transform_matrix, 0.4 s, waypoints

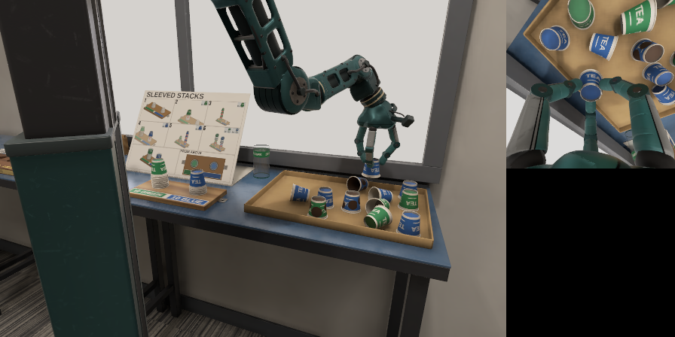R 552 152 105, 1 0 -100, -94 35 -1, 31, tips 0 -24 152, 21 12 152, -21 12 152. Base. Camera -27 -532 356, 31 90 -31, 94 -33 -1
matrix: -0.350 -0.937 0.015 0.552 -0.937 0.350 0.002 0.152 -0.007 -0.013 -1.000 0.105; gripper: 0.031; thumb: 0.000 -0.024 0.152; index: 0.021 0.012 0.152; middle: -0.021 0.012 0.152
base: 0.000 0.000 0.000

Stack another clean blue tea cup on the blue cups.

matrix: -0.188 -0.982 -0.002 0.459 -0.982 0.188 0.002 0.184 -0.002 0.003 -1.000 0.120; gripper: 0.017; thumb: 0.000 -0.018 0.150; index: 0.015 0.009 0.149; middle: -0.014 0.008 0.149
base: 0.001 0.000 0.000
